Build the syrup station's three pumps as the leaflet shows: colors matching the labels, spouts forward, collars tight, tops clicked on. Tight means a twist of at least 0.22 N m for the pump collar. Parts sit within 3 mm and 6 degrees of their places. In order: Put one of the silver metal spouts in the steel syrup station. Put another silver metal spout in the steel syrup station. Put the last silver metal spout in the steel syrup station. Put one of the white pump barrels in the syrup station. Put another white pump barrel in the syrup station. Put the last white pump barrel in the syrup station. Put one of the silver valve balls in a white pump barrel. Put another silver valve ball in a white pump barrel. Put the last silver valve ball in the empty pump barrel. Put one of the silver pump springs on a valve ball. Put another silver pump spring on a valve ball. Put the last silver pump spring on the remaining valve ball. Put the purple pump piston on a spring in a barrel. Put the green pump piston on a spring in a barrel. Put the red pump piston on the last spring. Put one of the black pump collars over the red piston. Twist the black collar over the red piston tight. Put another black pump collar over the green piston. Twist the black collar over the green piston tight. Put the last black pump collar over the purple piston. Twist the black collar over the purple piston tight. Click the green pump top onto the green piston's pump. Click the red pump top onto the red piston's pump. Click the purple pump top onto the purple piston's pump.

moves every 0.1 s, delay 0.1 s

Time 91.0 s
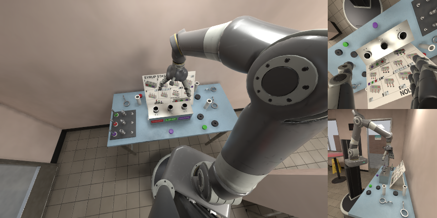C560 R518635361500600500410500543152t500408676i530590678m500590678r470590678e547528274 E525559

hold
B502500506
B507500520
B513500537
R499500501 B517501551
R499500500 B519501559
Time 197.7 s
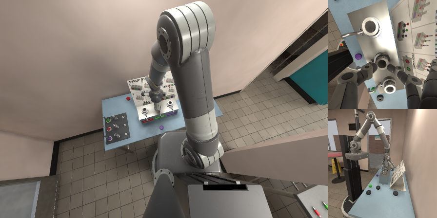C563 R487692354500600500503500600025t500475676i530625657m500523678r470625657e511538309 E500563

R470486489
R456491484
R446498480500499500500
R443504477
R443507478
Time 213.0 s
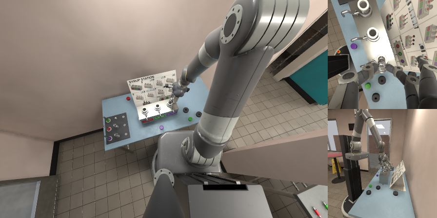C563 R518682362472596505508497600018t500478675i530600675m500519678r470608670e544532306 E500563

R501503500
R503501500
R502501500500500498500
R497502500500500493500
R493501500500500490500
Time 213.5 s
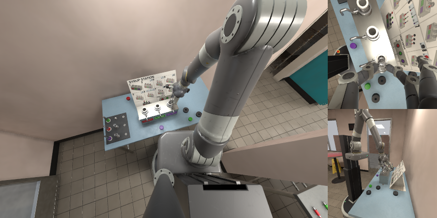C563 R518683362473596505508497600018t500478675i530600675m500519678r470608670e544532307 E500563

R492501500500500489500
R493501500499500490500e476500499
R494501501499500490500e478501499
R494501501500500490500e476502499
R493502500500500492500
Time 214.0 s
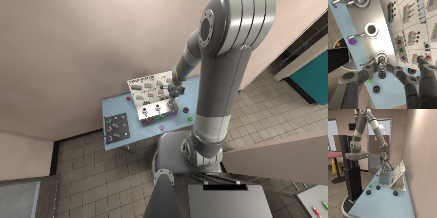C563 R515684362491600504507496600018t500478675i530600675m500519678r470608670e531532306 E500563

R496503500500500495500
R500505500
R501506500
R500506499
R499505500
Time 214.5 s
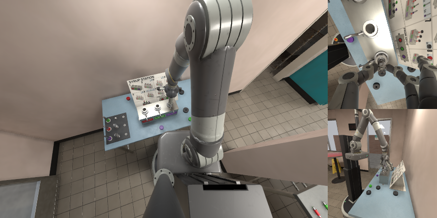C563 R514687362499600504507496600018t500478675i530600675m500519678r470608670e524534307 E500563

R500505500
R500505500
R500505500
R500505500
R500506500
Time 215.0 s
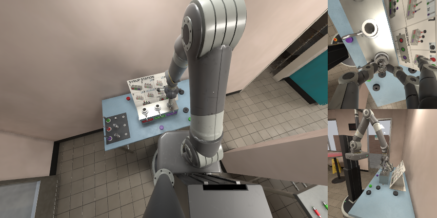C563 R513690362499600504507496600018t500478675i530600675m500519678r470608670e524535310 E500563

R500506500
R500505500
R500505500
R500504500
hold
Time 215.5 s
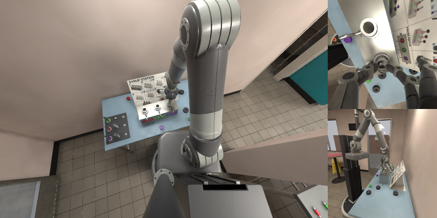C563 R513693362499600504507496600018t500478675i530600675m500519678r470608670e523537312 E500563

hold
R500499499t500520492m500470486
R500498500t500509497m500486495
Rt500499500m500500501
Rt500498500m500501500
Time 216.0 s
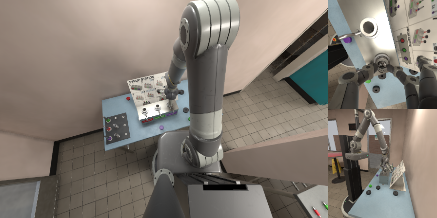C563 R513693362499600504507496600019t500477675i530600675m500520678r470608670e523537312 E500563

Rt500497500m500502500
Rt500496500m500503499
Rt500493500i500509494m500507499r500506496
Ri500514491r500508494
Rt500497500i500515490r500506495
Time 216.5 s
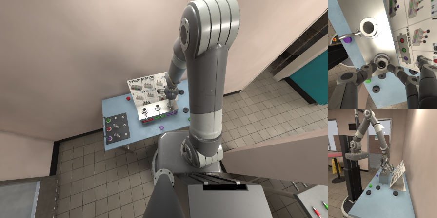C563 R513693362499600504507496600028t500473676i530601674m500524678r470609670e523537312 E500563

Ri500516489r500505496
Ri500512490r500513490
Ri500509493
hold
R499496499i500505496r500505496
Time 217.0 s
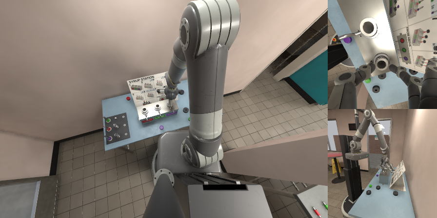C563 R513693362499600504507496600036t500469676i530620661m500529678r470619662e523537312 E500563

R496489498t500498500m500502500r500502498
R485486494i500502498
R471486489
R456490485
R446496481
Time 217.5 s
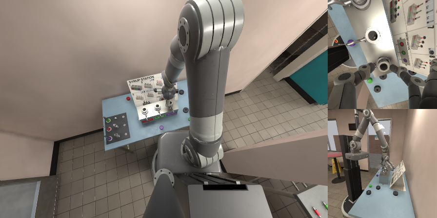C563 R506687359499600505507496600039t500468676i530624657m500530678r470624657e521534307 E500563

R441500479
R440503479
R441505479499499500500
R441507479
R441507479
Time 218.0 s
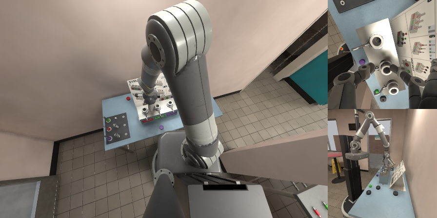C563 R475687348500600504507496600040t500467676i530625657m500531678r470624657e505536300 E500563

R441507479
R441508479
R441509479
R442510479500499501500
R442511479
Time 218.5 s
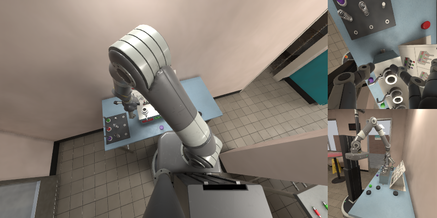C563 R441692337500600503507497600040t500467676i530625657m500531678r470624657e486544296 E500563

R442514480
R443516480
R447520481500499500500
R452523483
R462525487
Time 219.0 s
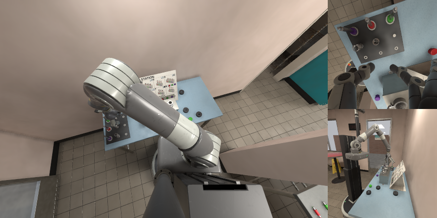C563 R410701326501600503505497600040t500467676i530625657m500531678r470624657e468559291 E500563

R474524491
R486520495
R495514499
R500508500
hold
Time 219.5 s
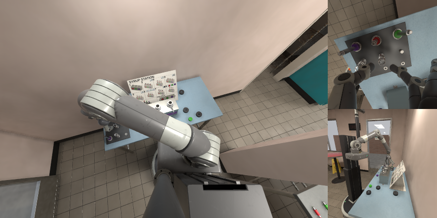C563 R397712321501600503505497600040t500467676i530625657m500531678r470624657e458572289 E500563

hold
hold
hold
R500505501
R500510501
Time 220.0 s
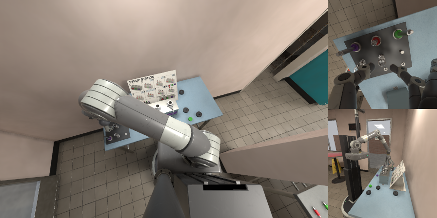C563 R396713321500600503505497600040t500467676i530625657m500531678r470624657e458572289 E500563

R500514501
R500515500
R501513500
R501509500t500504500m500497500
R500505500t500505500m500496500
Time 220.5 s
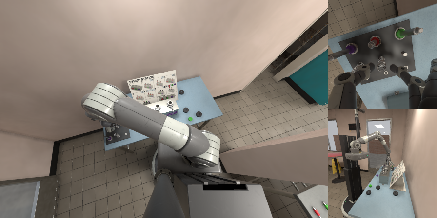C563 R397721322501600503505497600040t500467676i530625657m500531678r470624657e456577291 E500563

R500502500
Rt500505500m500496500
Rt500505500m500496500
Rm500496500
Rt500505500m500496500
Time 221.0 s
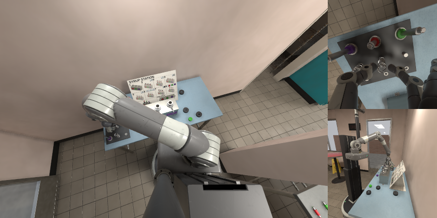C563 R396722322500600503505497600027t500474676i530625657m500525678r470624657e455578291 E500563

Rt500505500m500496500
Rm500496500
Rt500503499i500499501m500494498r500499501
Rt500511495i500494505m500481492r500494505
Rt500519491i500493506m500469485r500493506
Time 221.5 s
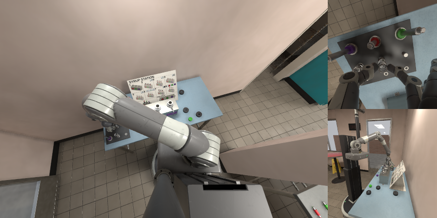C563 R396722322500600503505497600021t500477676i530624657m500522678r470624658e455578291 E500563

Rt500521491i500493506m500468485r500492506
R500499500t500521491i500492506m500468485r500492506
R500493500i500492506r500492506
R501486500i500492506r500492505
R501479500i500492505r500492505
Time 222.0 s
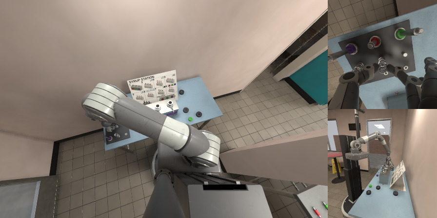C563 R397720322500600503505497600019t500479675i530613667m500521677r470612667e456577290 E500563

R503474500i500492505r500492505
R514469501500500501500r500492505
R529468501500500502500i500494503r500492505
R544468502500500503500
R554471502500500503500i500495502r500496502
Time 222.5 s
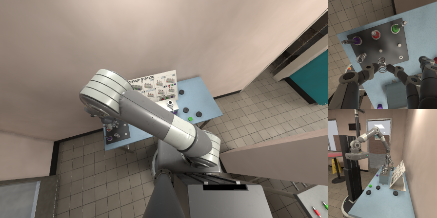C563 R405704322497600504505496600019t500479675i530602673m500521677r470600674e464563289 E500563

R559476502500500504500i500495502
R561478504500500504500i500495502
R560478508500500504500
R559479511499499504500i500497501r500499500
R558479516499499504500e550475507
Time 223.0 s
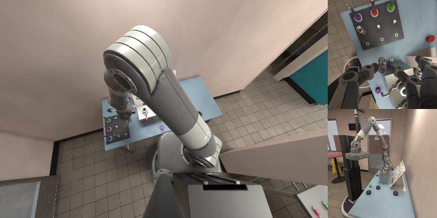C563 R438691325488599505505496600018t500479675i530596676m500521677r470597676e488541291 E500563

R557479521500500505500e546478500
R555479525500500505500r500498501e541482496
R553479529499500504500e536486495
R550481532499500504500e532490497
R547483533500500504500e529494500
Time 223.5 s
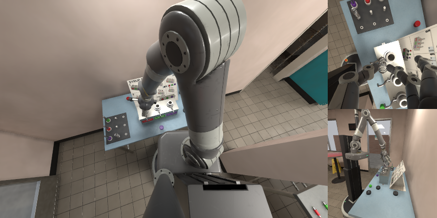C563 R468679338478597505505496600018t500479675i530594676m500521677r470595676e513529291 E500563

R545488532500500503500
R541494529500499502500
R531505523500499501500
R521516515500500501500
R511518508
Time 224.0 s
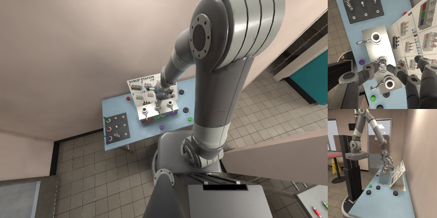C563 R490676353473596504504497600018t500479675i530594676m500521677r470594677e525528295 E500563

R504513503
R500506500
R499502499
hold
hold
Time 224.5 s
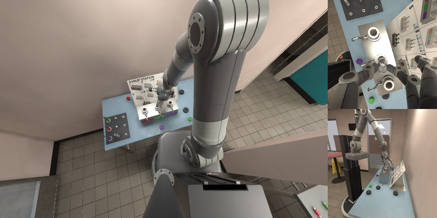C563 R492681354473596505504496600018t500479675i530594676m500521677r470594677e526530301 E500563

hold
R500502500
R500504499
R500505500
R500504500
R501503500500500501500
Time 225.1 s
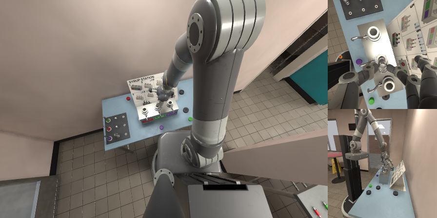C563 R491683354473596505504496600018t500479675i530594676m500521677r470594677e526531302 E500563

R503501499
R502501500500500498500
R497501500500500493500
R493502499499500490500
R492501500499500489500
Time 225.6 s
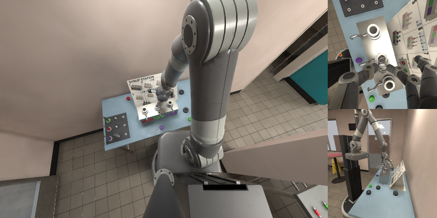C563 R491684354478597504504496600018t500479675i530594676m500521677r470594677e523532302 E500563

R493501500500500489500e475503493
R494501500500500490500
R494502500500500491500
R494502501500500492500
R496503501501500495500
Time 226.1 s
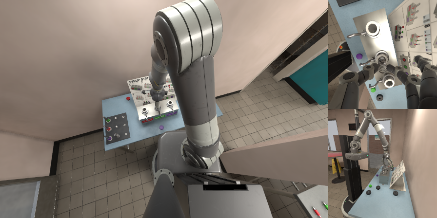C563 R488685354496600503504497600018t500479675i530594676m500521677r470594677e510533299 E500563

R499505500
R501506499500500499500
R501505500
R500505500
R500505500
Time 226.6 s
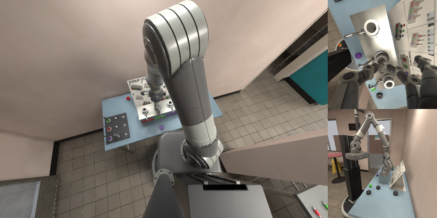C563 R488687354500600504504496600018t500479675i530594676m500521677r470594677e505535300 E500563

R500505500
R500505500
R500506500
R500506500
R500505500
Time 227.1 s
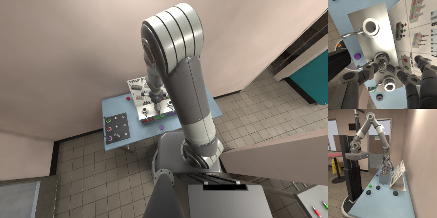C563 R487691354500600504504496600018t500479675i530594676m500521677r470594677e504537302 E500563

R500505500
R500505499
R500503500
hold
hold
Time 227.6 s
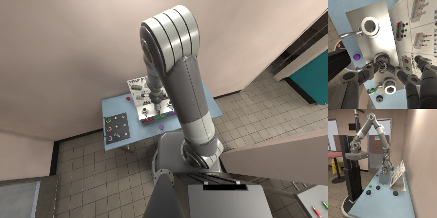C563 R487693354500600504504496600018t500479675i530594676m500521677r470594677e503538304 E500563

hold
R500499500t500511496m500483494
Rt500501500m500499500
R500499500t500498500m500501500
Rt500497500m500502500
Rt500496500m500503500
Rt500494500i500509496m500505500r500509496
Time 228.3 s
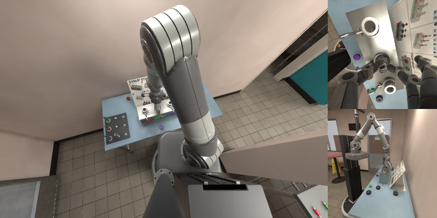C563 R487693354500600504504496600024t500476675i530594676m500524677r470594677e503538304 E500563

Rt500494500i500516491m500505500r500517491
Ri500522488m500503500r500518489
Ri500519487r500515490
Ri500515489r500513490
R500499499r500512491
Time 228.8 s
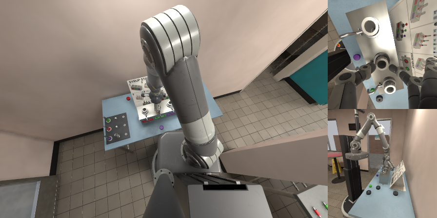C563 R487693354500600504504496600035t500470675i530618663m500528678r470614665e503538304 E500563

R498494498i500503497
R493489495t500497500i500503497m500502500r500505496
R480489487i500503497
R466492479i500504497
R454496471
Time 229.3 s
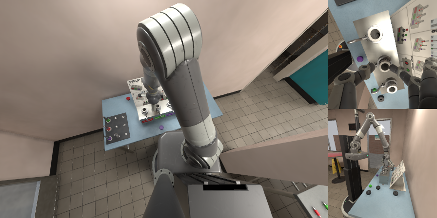C563 R481689350500600504504496600038t500468675i530617664m500530678r470625657e502536299 E500563

R448501467
R446505466i500505496
R446506466i500505496
R446507466i500504496
R446509465
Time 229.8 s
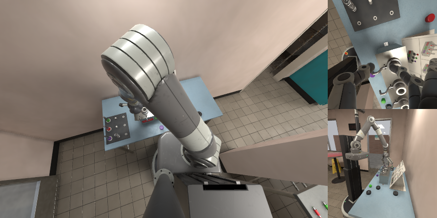C563 R452690332500600504504496600040t500467675i530623659m500530678r470625657e489539287 E500563

R446510465i500503498
R446512466i500503497
R447514467500501501500
R448517467
R452521469
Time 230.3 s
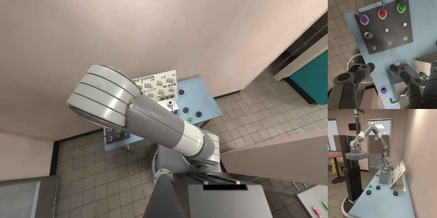C563 R421697313501600504505496600040t500467675i530624657m500530678r470625657e473549276 E500563

R457525472
R468526480
R479525487
R490520494
R497513498
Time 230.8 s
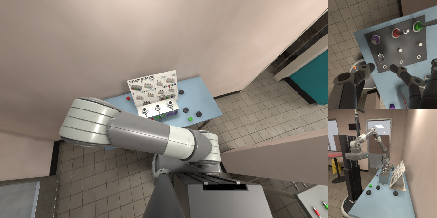C563 R403711301501600504505496600040t500467675i530625657m500530678r470625657e459564269 E500563

R500506500
hold
hold
hold
hold
R501505501
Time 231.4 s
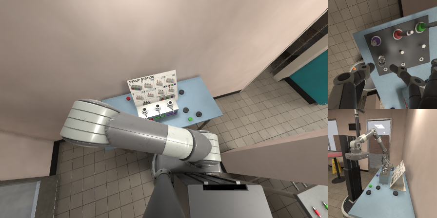C563 R403713301500600504505496600040t500467675i530625657m500530678r470625657e457566270 E500563

R502510501
R501514500
R500516500
R500513500
R500508500t500503500m500497500
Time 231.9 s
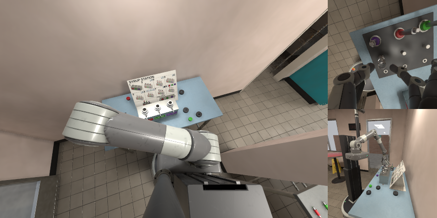C563 R403719301500600504505496600040t500467675i530625657m500530678r470625657e455570271 E500563

R501505500t500504500m500496500
hold
Rt500504500m500496500
R500500500t500504500m500496500
Rt500504500
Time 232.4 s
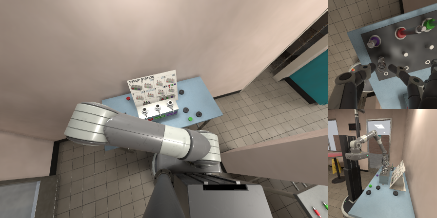C563 R403722301500600504505496600032t500471675i530625657m500526678r470625657e454572271 E500563

Rt500504500m500496500
Rt500504501m500496501
Rt500504501
Rt500499500m500500501
Rt500507497i500497503m500488495r500498501
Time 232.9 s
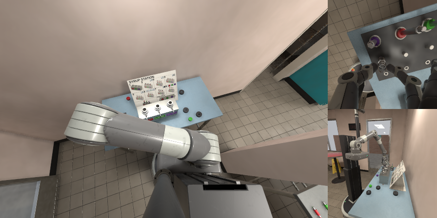C563 R403722301500600504505496600023t500476676i530625657m500522679r470625657e454572271 E500563

Rt500515493i500493506m500475488r500495505
Rt500522490i500493506m500467483r500492507
R500498500t500521491i500492506m500469485r500492506
R500493500t500521491i500492506m500468485r500492506
R500486500t500521492i500492506r500492506
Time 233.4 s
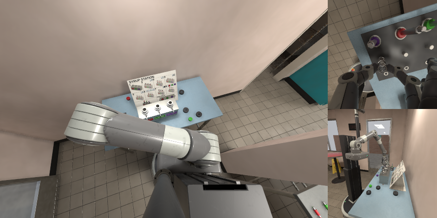C563 R403721301500600504505496600019t500477675i530618663m500519677r470618663e454572271 E500563

R501479500i500492505r500492505
R504474502i500492505r500492505
R513469509500500501500i500492505r500493505
R524466517500500502500i500492505r500492504
R535467526499500504500i500492504r500494503
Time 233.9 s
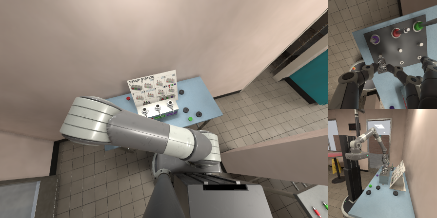C563 R406709303499600504505496600018t500478675i530606671m500519677r470606671e460562271 E500563

R542468531499499505500r500499500
R546470533500499506500i500496502r500497501
R547472533500500506500i500496502r500496502
R547474533500500506500
R546475533500500506500r500496502e545476517
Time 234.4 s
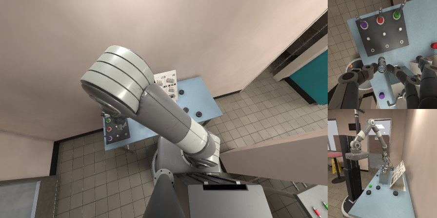C563 R428692319488599504504496600018t500478675i530597675m500519677r470599674e482542283 E500563

R546477533500499506500e540480509
R545479531500499505500e535484506
R543482531500500505500e534488508
R541485531499500504500
R536492526499500503500
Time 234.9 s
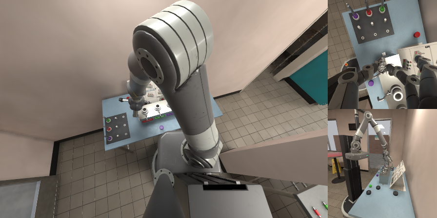C563 R453679337476597505504496600018t500478675i530595677m500519677r470595676e505531290 E500563

R527501519500500502500
R515508511
R506511504
R501508501
hold
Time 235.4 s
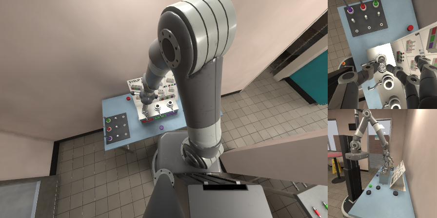C563 R465680346472596504504497600018t500478675i530595677m500519677r470595676e512531296 E500563

hold
R500500500
R500502500
R499504500499499501500
R499505500
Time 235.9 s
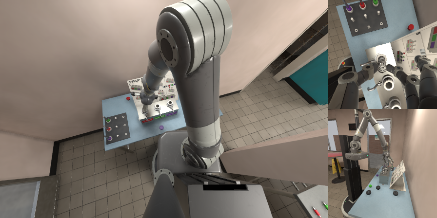C563 R465681346473596504504497600018t500478675i530595677m500519677r470595676e512532297 E500563

R500504501499500501500
R501503500
R503501499
R502501499500500498500
R498501500500500494500
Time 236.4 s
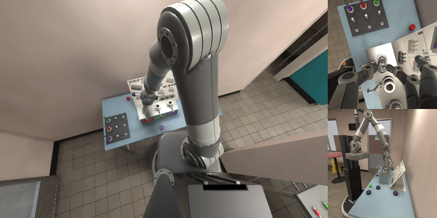C563 R466683346471596503503498600018t500478675i530595677m500519677r470595676e512533299 E500563

R493502500500500491500
R492501500500500489500
R493501500500500489500
R494501500500500490500
R494502500500500490500
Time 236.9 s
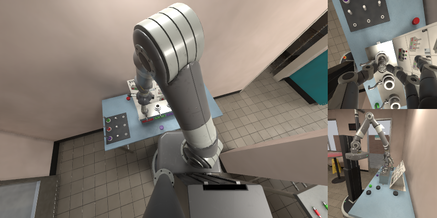C563 R463684346487599502503498600018t500478675i530595677m500519677r470595676e500535294 E500563

R494502500500500491500
R496503500
R499505500500499498500
R501507500
R501509499500500500500
